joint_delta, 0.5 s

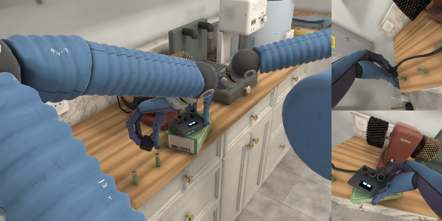R joints -3 108 14 133 77 -44 81, 586 -347 94, 7 43 -90, 97 -23 -3, 77, tips 16 -5 143, 24 86 142, 6 88 142, -10 82 137. L joints 136 7 -107 115 84 -98 116, 577 -100 141, 9 26 -96, -93 -31 -17, 38, tips 14 -15 144, 23 -68 143, 6 -70 142, -11 -63 137. Torso joints 231. Camera 90 355 636, 58 -63 -52, -76 -65 -5

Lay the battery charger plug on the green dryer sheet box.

R491499498505478503519485t498516503i499490499m500494499r500501500 L500515499506486510480485t502485501i498513496m500507497r500500500
